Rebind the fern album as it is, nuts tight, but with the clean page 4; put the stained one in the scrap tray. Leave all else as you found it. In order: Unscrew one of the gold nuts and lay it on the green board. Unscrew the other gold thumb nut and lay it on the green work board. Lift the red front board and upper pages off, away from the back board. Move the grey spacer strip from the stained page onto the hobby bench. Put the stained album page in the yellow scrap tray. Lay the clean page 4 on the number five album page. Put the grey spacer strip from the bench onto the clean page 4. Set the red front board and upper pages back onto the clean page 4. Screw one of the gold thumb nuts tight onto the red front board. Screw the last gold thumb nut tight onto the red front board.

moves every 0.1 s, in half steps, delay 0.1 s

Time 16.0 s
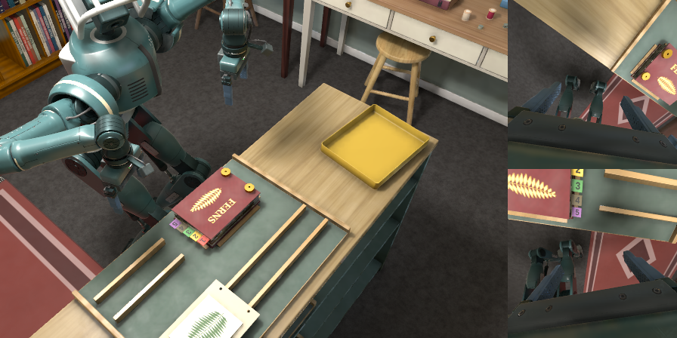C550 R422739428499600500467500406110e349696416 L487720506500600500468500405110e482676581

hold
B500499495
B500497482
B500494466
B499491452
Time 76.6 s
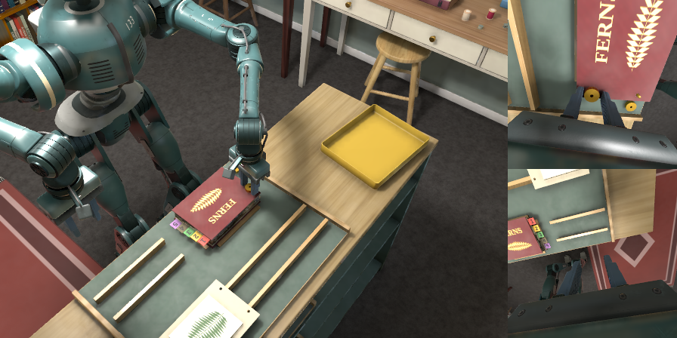C550 R411710384500600500436500424042e344647417 L497757447500600500442500581033e492692521

L500500500500610500500
L500500500500610500500
L500500500500608500500e500498503
L500500500500608500500
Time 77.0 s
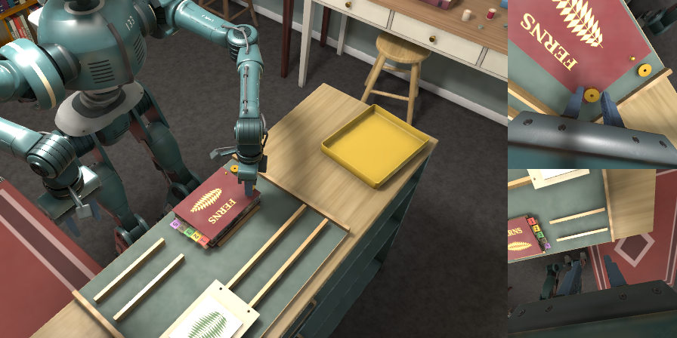C550 R411710384500600501436500424042e344647417 L497757447500600500531500595033e492692521

L500500500500610500500
L500502500499608501500e501502501
L500502500500600500500
L500498500500564500500
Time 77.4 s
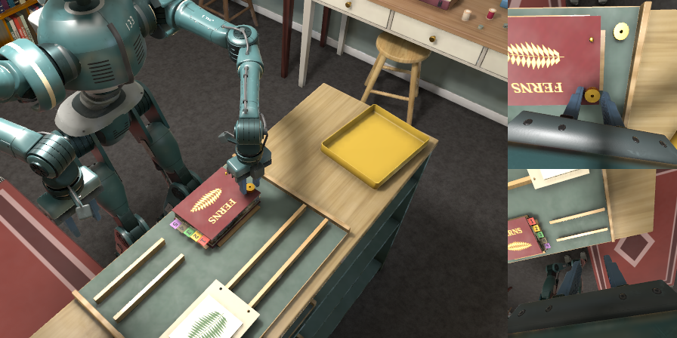C550 R411710384500600501435500424042e344647417 L497757447500600500586500551033e492693522

L499498499
hold
L500502500500500500467
hold
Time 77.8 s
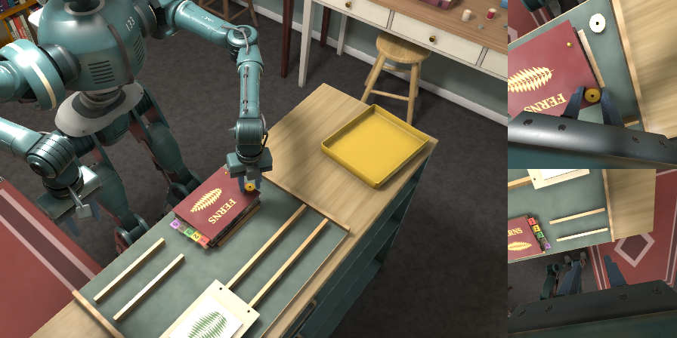C550 R411710384500600501436500424042e344648417 L497757447500600500597500525033e492693521

hold
hold
hold
hold
L500500500500454500500
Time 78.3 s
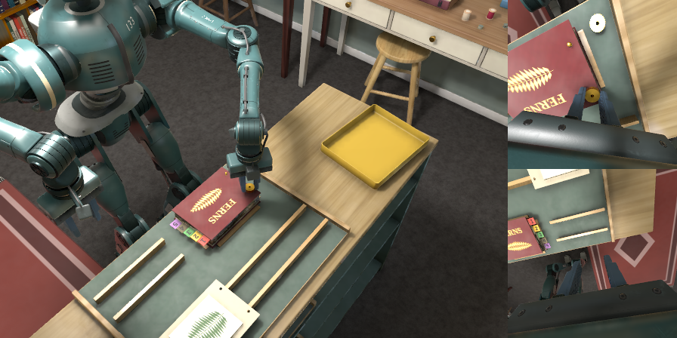C550 R411710384500600501436500424042e344648417 L497757447500600500597500525025e492693521

L500500500500408500500e500492500
L500500500500392500500
L500500500500392500500
L500500500500392500500
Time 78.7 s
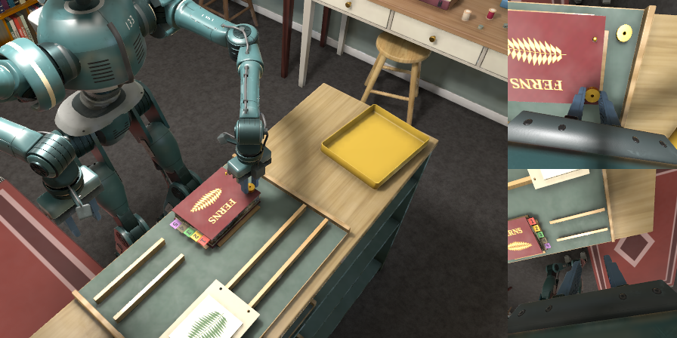C550 R411710385500600501436500424042e344647417 L497757447500600500562500579025e492692522

L500500500500392500500e500492497
Re500506497 L500500500500392500500
L500498500500392500500
L500498500501392501500
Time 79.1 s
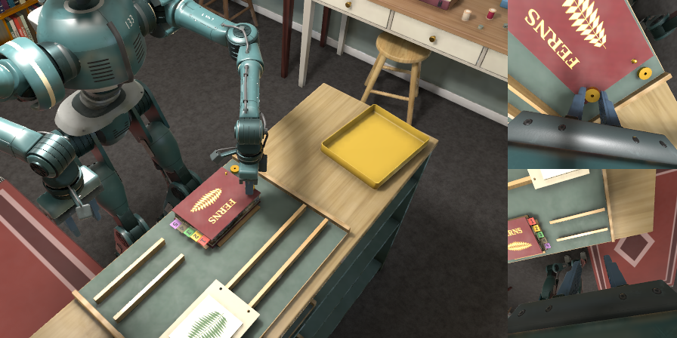C550 R411710385500600501436500424042e344648417 L497757447500600499484501599025e492692522

L500500500501392501500e498494496
L500500500501390499500
L500498500501390499500
L500498500500392500500
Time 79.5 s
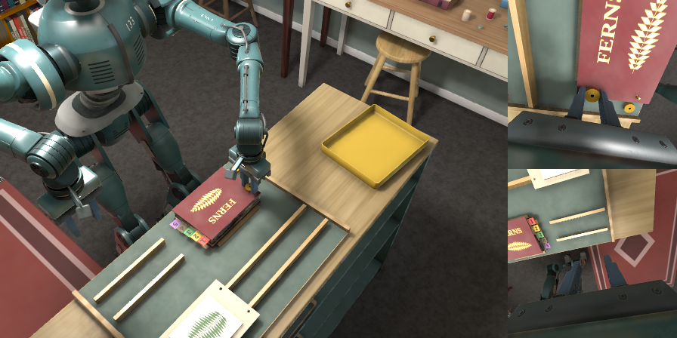C550 R411710384500600501435500424042e344648417 L497756447500600500417500555025e492691521

L500498500500392500500e500494500
L500496500500392500500
L500494500500392500500
L500496500500392500500e501496501
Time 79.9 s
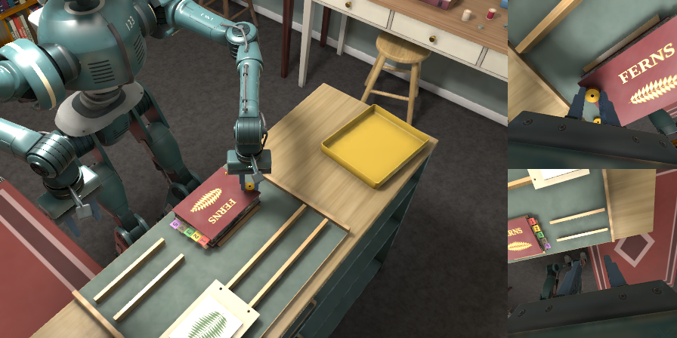C550 R411710384500600500436500424042e344648417 L497756447500600500401500486025e492690521

L501496501500392500500
Re500500500 L500496500500390500500e500490500
L500496500500390500500
L500494500500392500500
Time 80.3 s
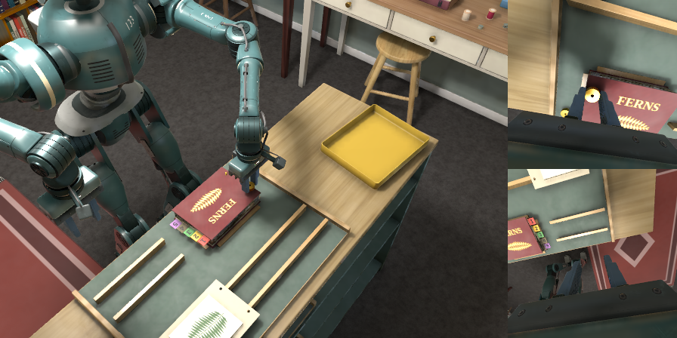C550 R411710385500600501436500424042e344648417 L497755447500600500444500417025e492689521

Re500500500 L500494500500392500500e500492500
L500496500500392500500
L500496500500392500500
L500496500500392500500e499488499
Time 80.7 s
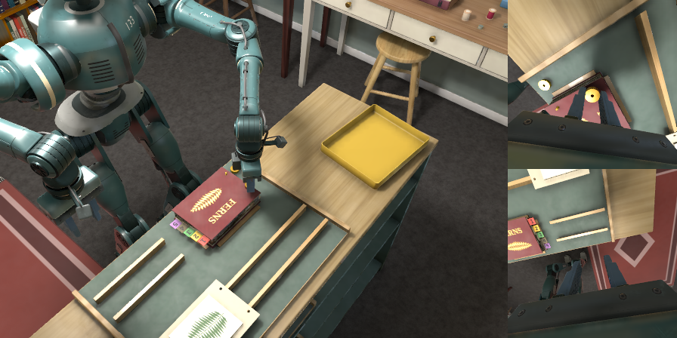C550 R411710385500600500436500424042e344648417 L497754447500600500523500403025e492688521

L500496500500392500500
L500494500500392500500
L500496500500398500500
L500498500500436500500
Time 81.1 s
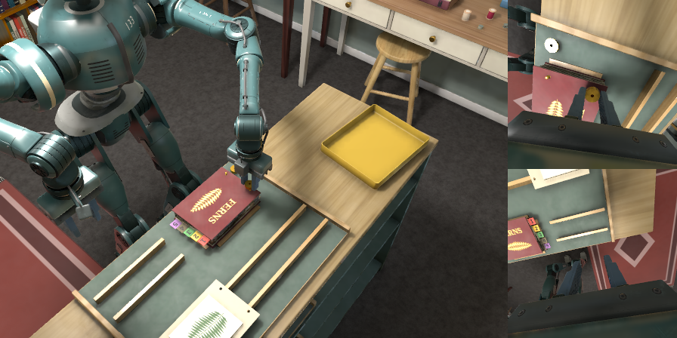C550 R411710384500600501436500424042e344648417 L497753447500600500591500459025e491686521

hold
hold
L500500500500500500500
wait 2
L500498500
L500498503
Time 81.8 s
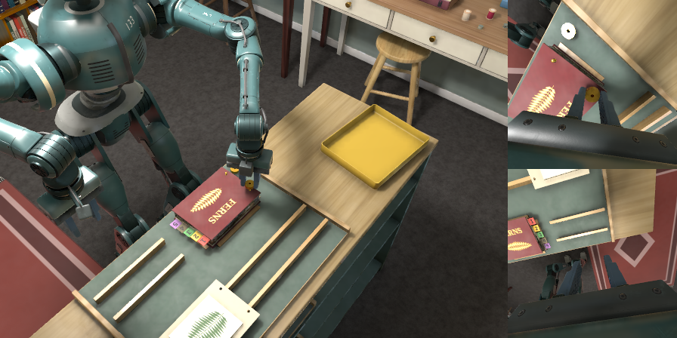C550 R411710384500600501436500424042e344648417 L497753447500600500597500477025e492686521

L500498511500506500500
L498498523500514500500
L497498538500522500500e523482534
L499500551500530500500
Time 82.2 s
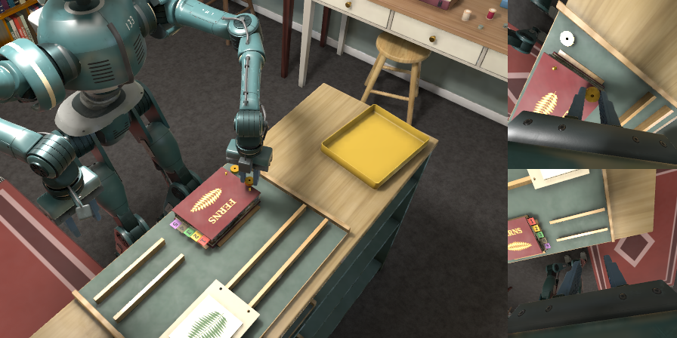C550 R411710384500600501436500424042e344648417 L497753452500600500594500467025e495684526

L497500557500534500500
L497502557501534501500
L498510541501526501500
L500522524500516500500
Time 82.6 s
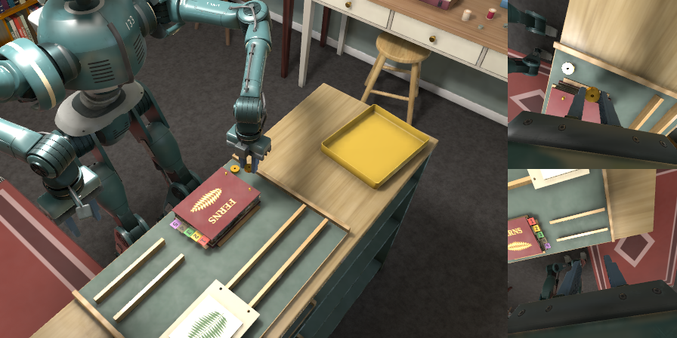C550 R411710385500600501436500424042e344648417 L496753463500600500585500447025e500683535

L500548511
L499566504
L499556499500500500500
L500532500
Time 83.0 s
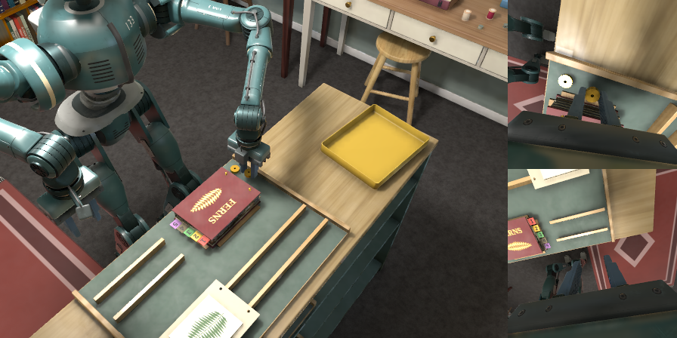C550 R411710384500600501436500424042e344648417 L496764465500600500582500443025e501688537

L500518500
L500512500
hold
L500502500500500500510
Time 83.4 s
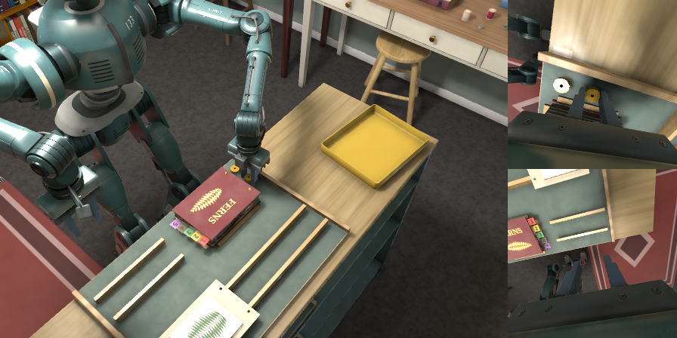C550 R411710384500600501436500424042e344648417 L496768465500600500582500443025e501691536

L500500500500500500508
hold
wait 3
R500500500500502500500
R500500500500506497500
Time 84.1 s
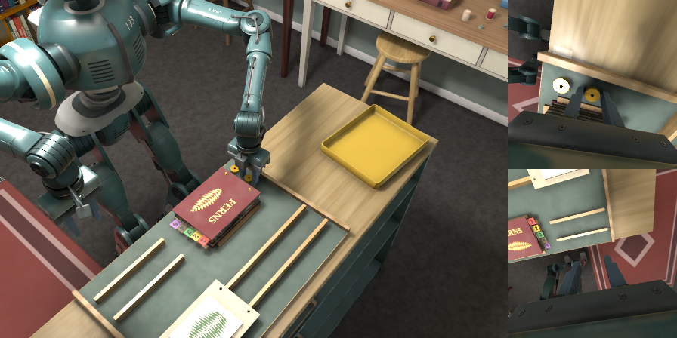C550 R411710384500600501436500424042e344648417 L496768465500600500582500443033e501691536

R501500499502512491500e489500503
R503500500506520484500
R506498500509530478500e471502506
R507498498512538473500e464498510
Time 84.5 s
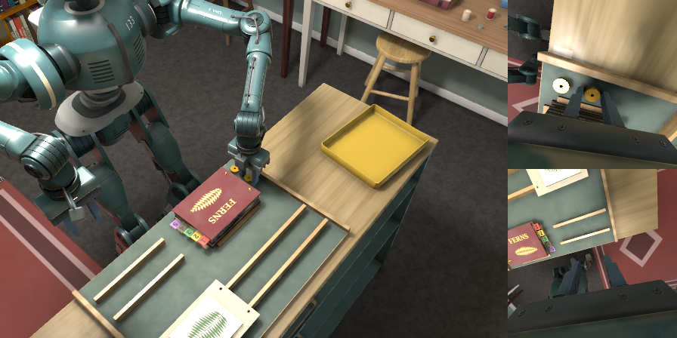C550 R411710384507600502429506430042e341648417 L496768465500600500582500443033e501691536

R510496498514546467500e455504510
R514494497520556461500e450512511
R517488494526564456500e445516512
R519482491536568452500e443522512
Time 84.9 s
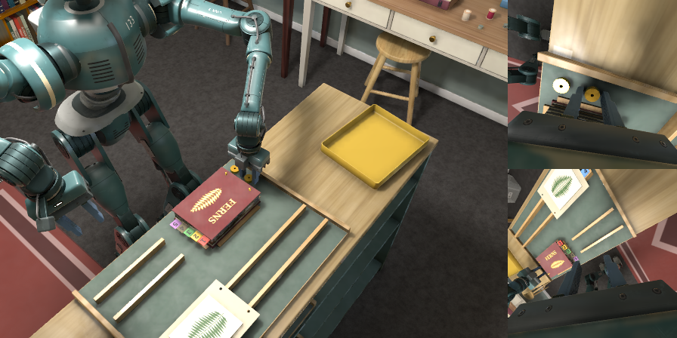C550 R414709384537593506413537467042e329650420 L496768465500600500582500443033e501691536

R521478489544574448500e441530511
R522474482553578445500e441538511
R522470476561580442500e442546510
R519470471571580440500e447552508
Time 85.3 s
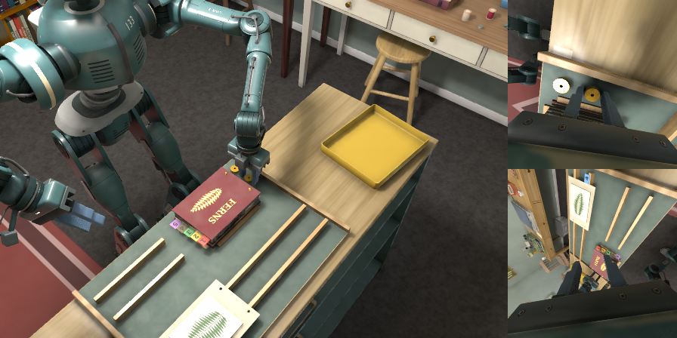C550 R419704381574567502436569534042e316658422 L496768465500600500582500443033e501691536

R514474467582578440500
R510482463591574439500
R508494461595570441500
R508508464599566442500
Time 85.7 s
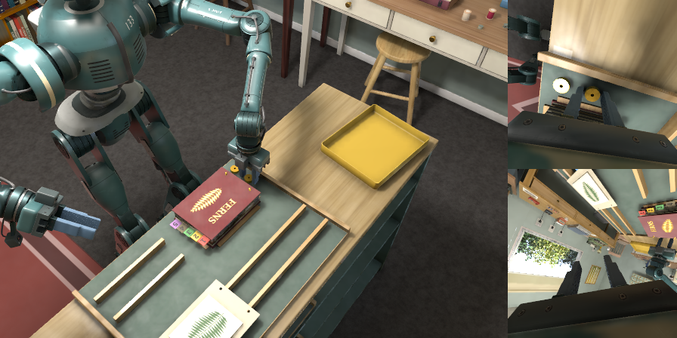C550 R422699374593535486495548588042e309668423 L496768465500600500582500443033e501691536

R507524471601560446500
R510538480601554452500
R515550492600548456500
R519560503593544463500
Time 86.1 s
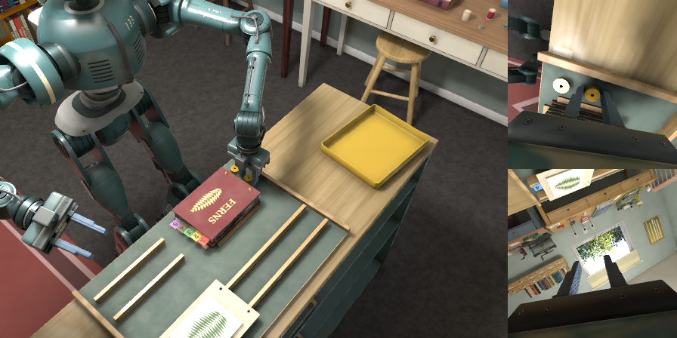C550 R425706368589517458545456578042e308686420 L496768465500600500582500443033e501691536

R519562512584540471500
R516564521575538477500
R515560528566534482500
R515554530557530488500e528524482
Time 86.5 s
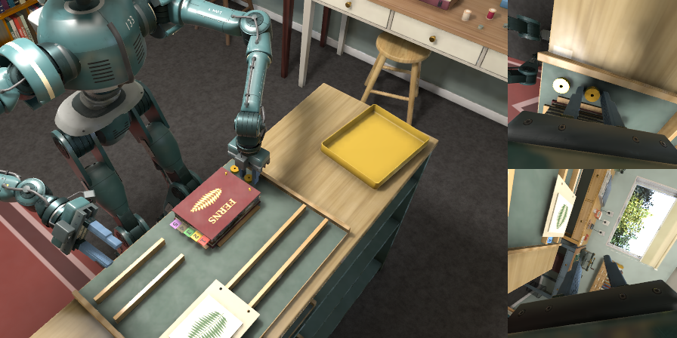C550 R429719372579529446546414521042e313694416 L496768465500600500582500443033e501691536

R513546531548526492500e528512482
R510538531539522495500e525508485
R506534529532520497500e522508488
R502528524525516499500
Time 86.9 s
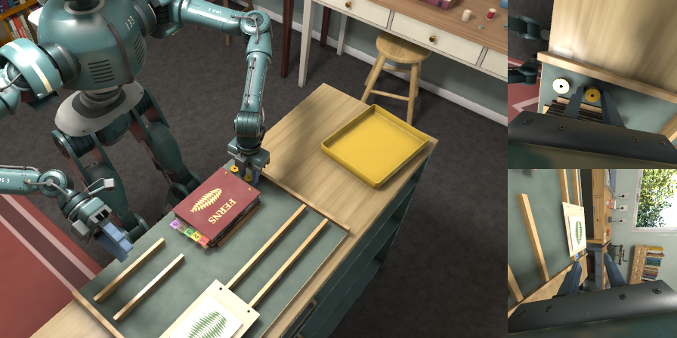C550 R432729379571543444541410482042e318697413 L496768465500600500582500443033e501691536

R502520518518510501500
R503512511511506500500
R502504504506504500500
R499502501
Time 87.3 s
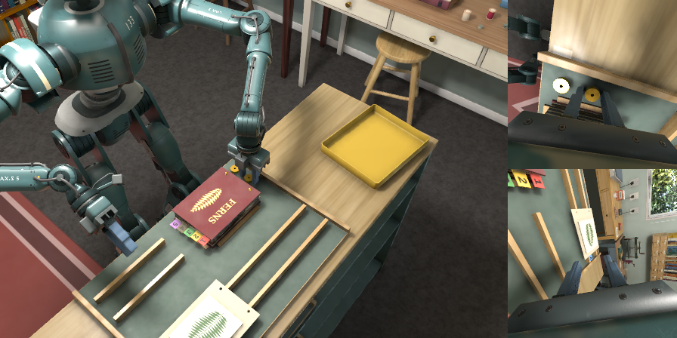C550 R432733383567550445538413468042e321698412 L496768465500600500582500443033e501691536

hold
hold
hold
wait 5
R505502510 L500482500e497484500
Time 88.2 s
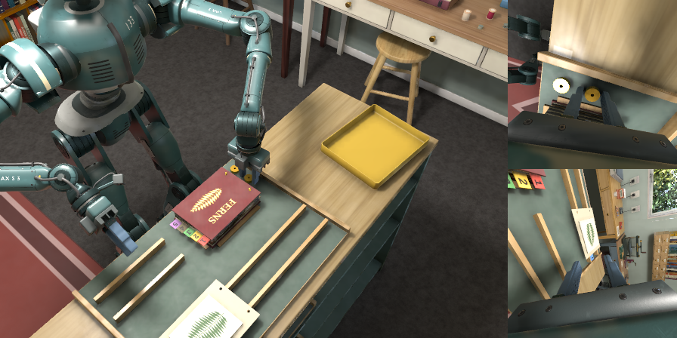C550 R432733383566550444538414468042e321698412 L496768465500600500582500443033e501691536

R511506526 L500460500
R522510550501500501500 L501432499500504500500
R531514572503500503500e543518483 L501412499501510501496
R536518585503500506500e559530480 L501408499500526503500
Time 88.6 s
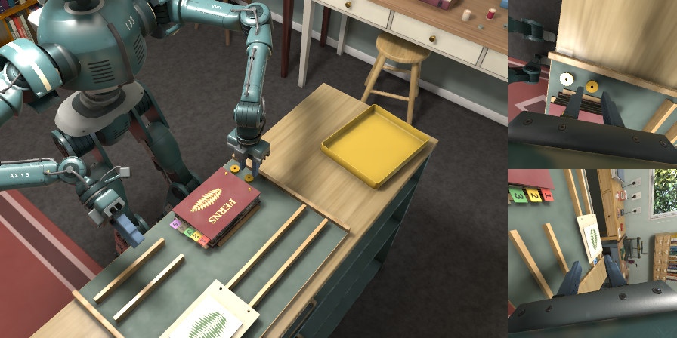C550 R437735393566552445539414467042e326701410 L496754465500600500580500440029e501683538

R539520590e569540481 L503420497499546507500
R539522593504500504500 L504450493499562507500
R539520593504500504500 L505478491499568507500
R539520593504500504500 L505494494499572510500
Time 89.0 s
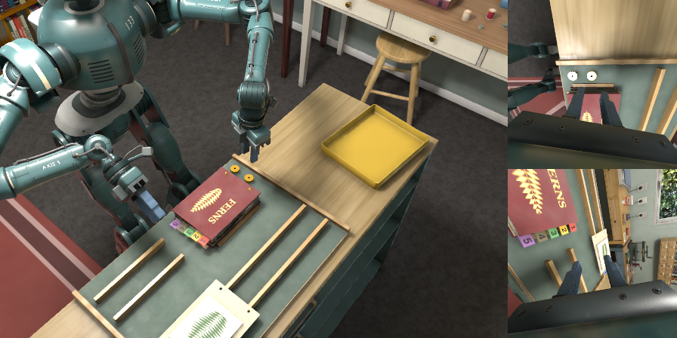C550 R444739411564554446542416465042e339708407 L497742464496600500553502415029e501680538

R541520594503500506500 L504498496499574510500e495506487
R541520594503500506500 L503502494499572507500
R539520590503500503500 L505500494499572507500
R538522592503500503500e602536534 L505500494499572510500
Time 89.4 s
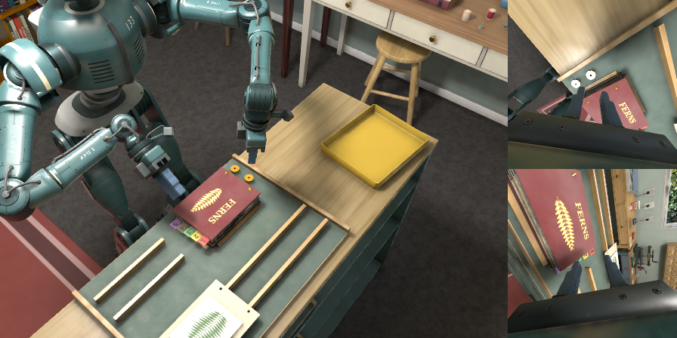C550 R454744434562558448544419463042e367722410 L498742462490599504494504400029e499682535

R538524592503500506500 L505500494499572510500
R536532582504500504500 L506500497499570507500
R530542568503500503500 L504500496497562506500
R519544547 L504500496499544504500
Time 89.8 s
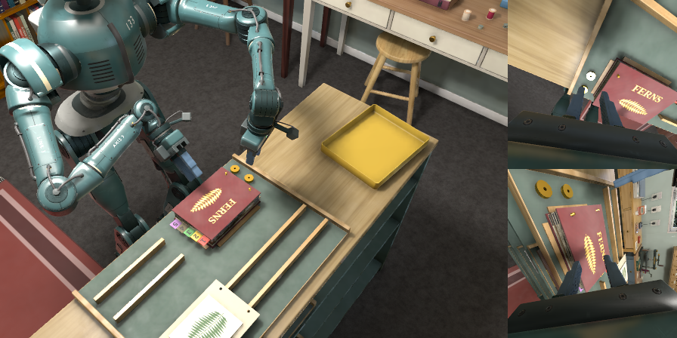C550 R462751452561561449547421461042e385729420 L499742461487599510445501416029e497685530

R511536526 L501500499500524503500
R505520510 L500500500499510501500
R501506501501498501500 Le500490500
R500500500
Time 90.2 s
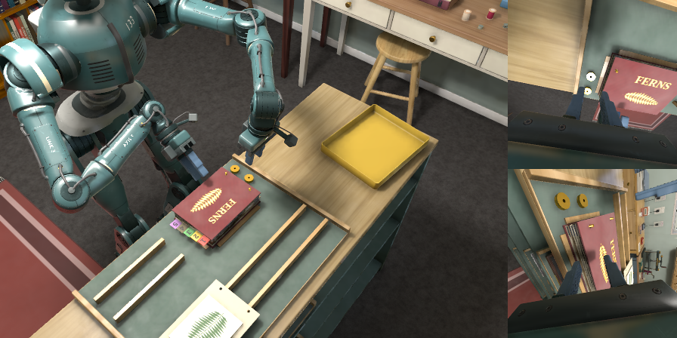C550 R463756456561561449547421461042e387732423 L499742461486598511436500423029e497685529

hold
hold
hold
R504506496503500503507
R507512493509500508500
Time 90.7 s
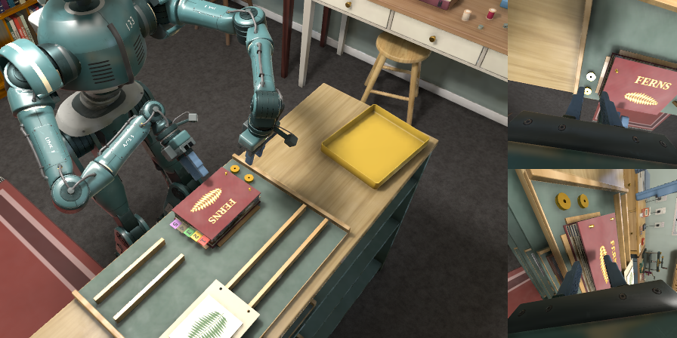C550 R463756456560562450548421461042e387732422 L499742461487599511436500423029e497684530

R512520487513500515500
R516526485515500519500
R514524485514498518500
R509516490510498512500
